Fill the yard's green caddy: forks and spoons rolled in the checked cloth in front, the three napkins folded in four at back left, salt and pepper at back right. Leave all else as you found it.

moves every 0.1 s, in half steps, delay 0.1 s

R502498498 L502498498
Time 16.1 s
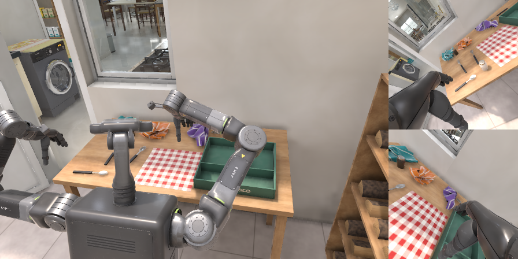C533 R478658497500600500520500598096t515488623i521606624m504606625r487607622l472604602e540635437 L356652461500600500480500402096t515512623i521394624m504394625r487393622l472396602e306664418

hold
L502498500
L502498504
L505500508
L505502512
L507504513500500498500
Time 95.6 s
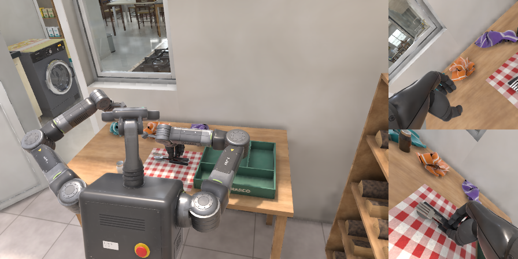C533 R462702513500600500523500597009t516534624i521558627m505558625r488553621l473553610e533658467 L403672540500600500463500407040t515481625i521426625m504426625r488425622l472423610e333649473

hold
R502498498t499505498i500494498m500498500r500501500
Rt498496502i500499500m499500501r500500501
Rt498499502i500498500m499497501r500498501
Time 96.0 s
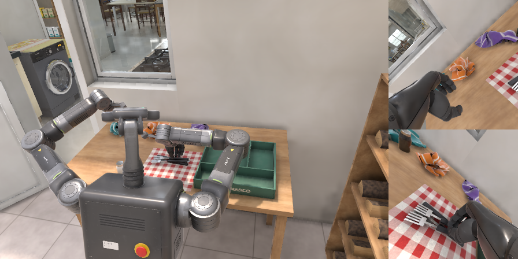C533 R462702513500600500523500597000t516541623i521552625m504555624r488553621l473553610e533658467 L403672540500600500463500407040t515481625i521426625m504426625r488425622l472423610e333649473

R502498500m500497501
Rt500504500m500496500e498494500
Rt500504499i500497500m500499500
Rt501508497i500494498m500499499
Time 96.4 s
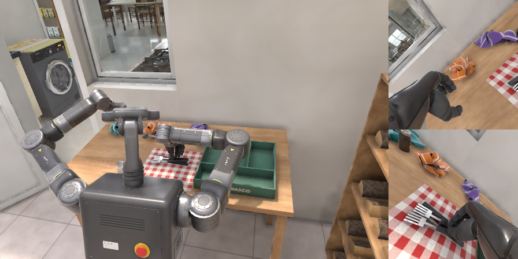C533 R462702513500600500523500597000t515541624i521552626m504551625r488551622l473553610e533657467 L403672540500600500463500407040t515481625i521426625m504426625r488425622l472423610e333649473

Rt501511496i499492497m500498498
Rt501504499i500496499m500499500
R500496498t500496501i500504501m500506502r499507502l498506501
R498496498t500477503i501518503m499525504r498524503l496520503
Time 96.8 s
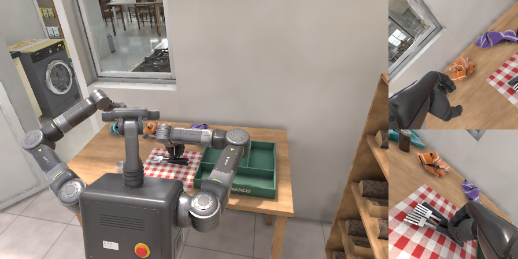C533 R462702513500600500523500597000t515542624i521552626m504552625r488552622l472554610e533657467 L403672540500600500463500407040t515481625i521426625m504426625r488425622l472423610e333649473

R496494498t501463502i500540501m500536502r499536502l499539498
R496492498t501462500i500543499m500534499r501535499l500531497
R494490501t500474498i499528498l502519496
R492490501i500514497m500512498r501511498l502510496
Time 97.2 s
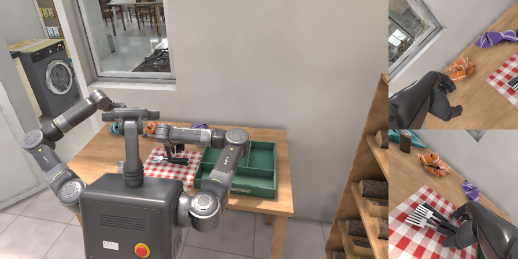C533 R461701513500600500523500597073t515502626i521589628m504591626r488592623l471591609e532656468 L403672540500600500463500407040t515481625i521426625m504426625r488425622l472423610e333649473

R490490501i500508498r500506498l502507497
R490490499i500508497
R488490499i500508497
R488490501i500508498
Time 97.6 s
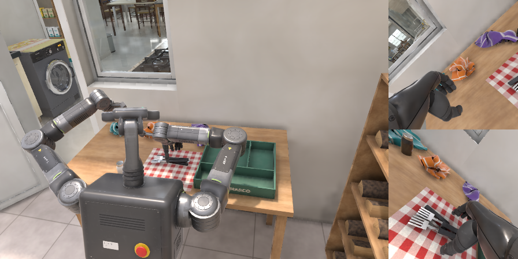C533 R459700513500600500523500597082t515497625i521593628m504596626r488597621l473595607e531656468 L403672540500600500463500407040t515481625i521426625m504426625r488425622l472423610e333649473

R486492501i501506498
R486492501i501505498
R484492501i500504498
R484492501i500504498
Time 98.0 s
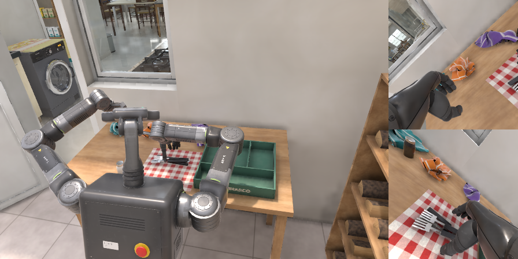C533 R456698514500600500523500597084t515497625i521596627m503596626r488597621l473596607e527655470 L403672540500600500463500407040t515481625i521426625m504426625r488425622l472423610e333649473

R484494501i500504498
R484496501i500504498
R484496503i500504498
R484496503i500504498
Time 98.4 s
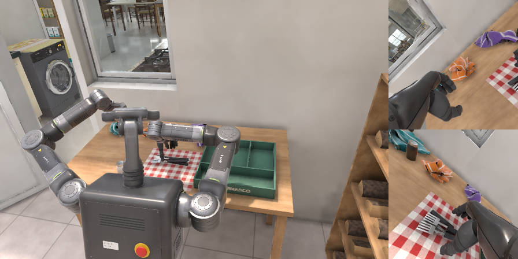C533 R453698515500600500523500597084t515497625i521595627m503596626r488597621l473596606e525655470 L403672540500600500463500407040t515481625i521426625m504426625r488425622l472423610e333649473

R484498501i500504498
R486498501i500504498
R486500501i501505498
R488498501i501505498
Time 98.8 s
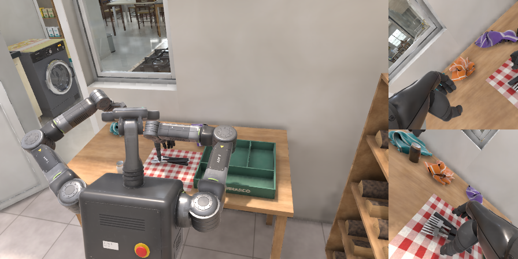C533 R449698516500600500523500597084t515497625i521595627m503596626r488597621l473596606e521655472 L403672540500600500463500407040t515481625i521426625m504426625r488425622l472423610e333649473

R488500501
R488500501i500504498
R488500501i500504498
R490500501i500504498
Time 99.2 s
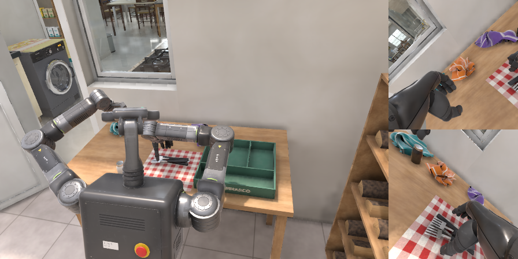C533 R447698516500600500523500597084t515497625i521596627m503596626r488597621l473596606e518655472 L403672540500600500463500407040t515481625i521426625m504426625r488425622l472423610e333649473

R492498499i500504498
R494498499i500504498
Ri500504498
R500498498i500504498
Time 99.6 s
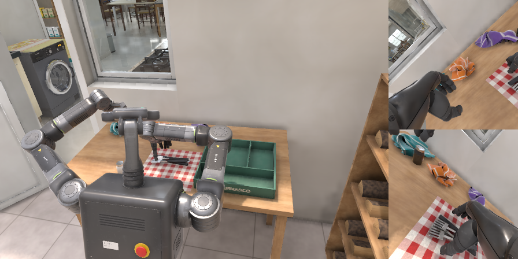C533 R445698516500600500523500597084t515497625i521595627m503596626r488597621l473596606e517655473 L403672540500600500463500407040t515481625i521426625m504426625r488425622l472423610e333649473

Ri500504498
Ri500504498
Ri500505498
R502500498t500502500m501498500r500497500l499499500
R500506500i500499498e498498500
R500514500i500506498m500499500
R500522500t500499500i501506498
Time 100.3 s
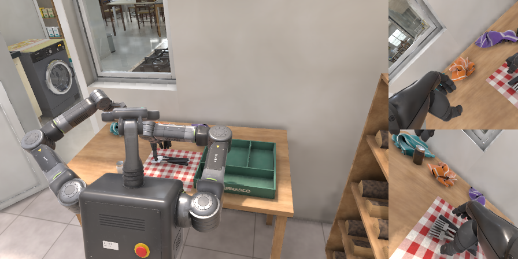C533 R445699517500600500523500597082t515499625i520596627m504595626r488595621l473593608e517655473 L403672540500600500463500407040t515481625i521426625m504426625r488425622l472423610e333649473

R500528500t500500499i501501499m500499500
R498528500i500495500
R498526500t500501500
R500524500
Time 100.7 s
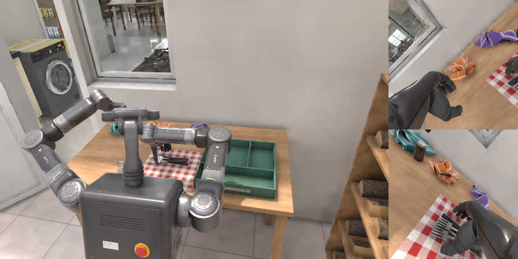C533 R445705517500600500523500597081t515499624i521596625m504594626r488595621l473592608e516658473 L403672540500600500463500407040t515481625i521426625m504426625r488425622l472423610e333649473

R500518500i500499500
R500508500
hold
hold
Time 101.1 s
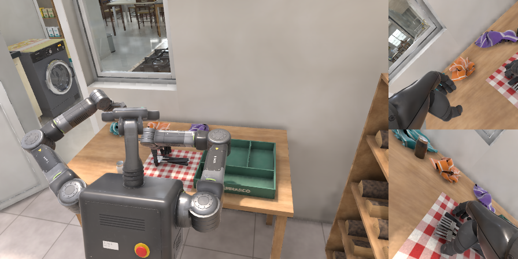C533 R444708517500600500523500597080t515499625i521595625m504594626r488595621l473592608e516660473 L403672540500600500463500407040t515481625i521426625m504426625r488425622l472423610e333649473

Rt500503500i500496500m500496500r500495500l500495501
Rt500509500i500491500m500491500r500490500l500489501
Rt500511500i500488500m500488500r500487500l500489500
Rt500511500i500488500m500488500r500487500
Rt500510500i500490500m500495500r500495500l499499499
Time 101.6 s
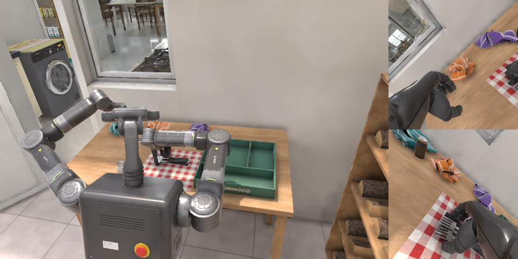C533 R444708517500600500523500597061t515508625i521584625m504584626r488583621l473580609e516660473 L403672540500600500463500407040t515481625i521426625m504426625r488425622l472423610e333649473

Rt500503500i500495500m500495500r500496500l499500500
Rt500503500i500497500m500496500
Rt500499500m500499500
Rt500504499i500497499m500499499
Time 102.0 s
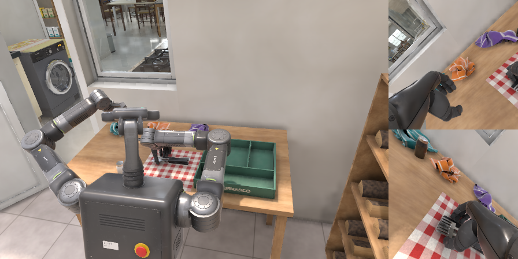C533 R444708517500600500523500597048t515514625i521577626m504577626r488578621l472579609e516660473 L403672540500600500463500407040t515481625i521426625m504426625r488425622l472423610e333649473

Rt500505499m500499499
Ri500498500
Rt500500501i500502500m500499500
Rt500499501i500502501
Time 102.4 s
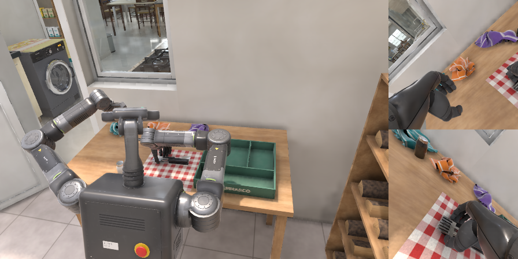C533 R445708517500600500523500597042t515519624i521574625m504577625r488577621l472579609e516660473 L403672540500600500463500407040t515481625i521426625m504426625r488425622l472423610e333649473

hold
hold
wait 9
Rt500496500i500503500m500503501r500503500l501503500
Rt500495500i500505500m500505501r500504500l501504500
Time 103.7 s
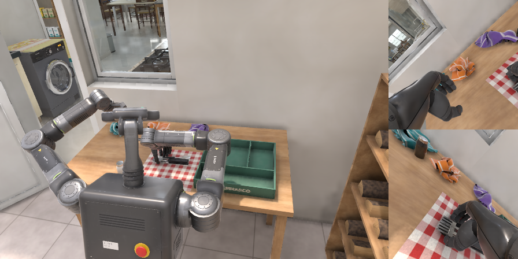C533 R445708517500600500523500597044t515517625i521576626m504577625r488577621l472579609e516660473 L403672540500600500463500407040t515481625i521426625m504426625r488425622l472423610e333649473

Rm500504500
Rl500502500
hold
hold
hold
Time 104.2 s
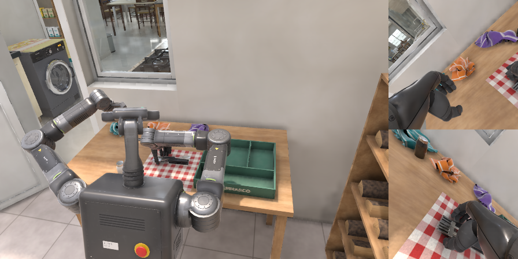C533 R445708517500600500523500597054t515513625i521581626m504581625r488581621l473584609e516660473 L403672540500600500463500407040t515481625i521426625m504426625r488425622l472423610e333649473

hold
R502496498
R502492498
R502488498
R502484498
R502480498
R502476498
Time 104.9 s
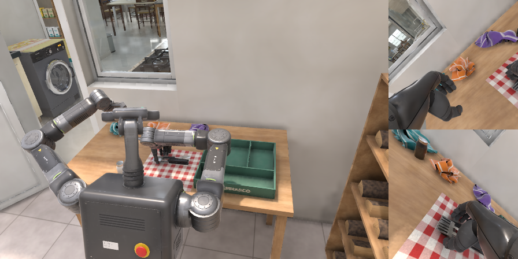C533 R445706517500600500523500597054t515513625i521581626m504581625r488581621l473584609e516659473 L403672540500600500463500407040t515481625i521426625m504426625r488425622l472423610e333649473

R502476498t500504500i500496500m500496500r500496500l500496500
R504476500t500505500i500491500m500495500r500495500l500495500
R508476499500498500500t500505500i500495500m500495500l500495500
R516476501500496500500t500505500i500494500m500495500r500495500l500495500
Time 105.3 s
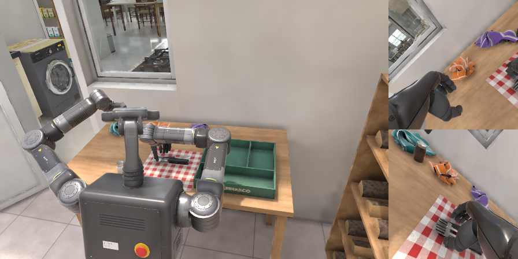C533 R445702518500600500523500597045t515516625i521575626m504577625r488577621l473580609e517657473 L403672540500600500463500407040t515481625i521426625m504426625r488425622l472423610e333649473

R524476500500496500500t500505499m500495500r500495500l500495500e521484492 L504498498t500497500i500503500m500503500r500503500l500503500
R532476503500496500500 L512500497t500494499i500501500m500501500
R537478505500494500500t500504499i500497499m500499500 L520502496t500498500r500501500l500499500
R543482506500494500500t500499500i500500499 L526506498500502500500t500498500i499500500m500501500r500501500l500501500
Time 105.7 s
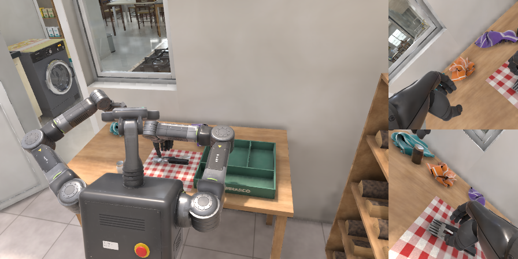C533 R449698518500600500521500598036t515521624i521572626m504572625r488573621l473575609e520654472 L403673540500600500463500407036t515478624i521428625m504427625r488427622l472425610e334649473

R549484506500494500500t500499500i500499500m499500500 L530510497t500495499i500503499m500502499
R551486508500494500500t500502500i500499500m500499500 L536512497500502500500t499500500i500499500m500501500
R553490508500494500500 L540514497t500502500i500501500m500501500
R555494507500494500500m500499500 L542516496500502500500i500500501
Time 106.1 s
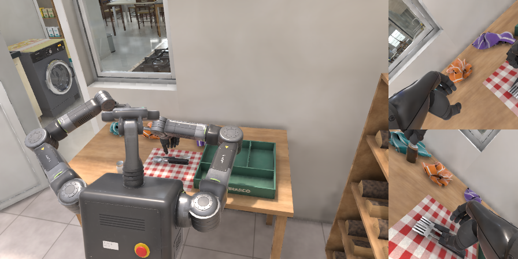C533 R457696520500600500517500599035t515521624i521570625m504572625r488572621l473574609e528654469 L409675540500600500462500407031t515475624i521429625m504428625r488428622l472426610e336649476

R557498507500492500500t500499500i500502500 L544520496500504500500
R557500509500492500500e548504476 L546524496
R557502509500494500500 L546526496
R555502509500494500500 L544528494500502500500
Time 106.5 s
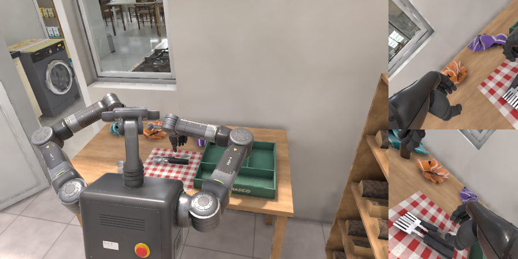C533 R469696522500600500512500599034t515522624i521571625m504571625r488572621l473574609e539655464 L418680540500600500461500408034t515478624i521429626m504429625r488428622l472426610e342650480

R555506507500494500500 L544532494500504500500
R553510508500494500500 L542536494e521506516
R549514508502494500500 L540538495502504500500
R543516506502494500500 L536538495
